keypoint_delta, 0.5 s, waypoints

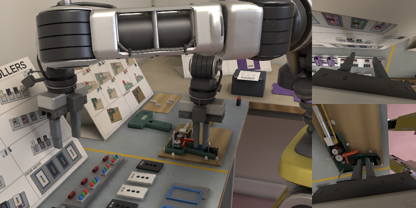R 115 456 893, 0 100 0, 95 0 -32, 11. L -212 395 802, 0 100 0, 49 0 87, 52. Base. Camera 495, 0 36 93, 100 1 0

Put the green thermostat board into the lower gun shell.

R500503500486500504514500495 L500500500 B500500500
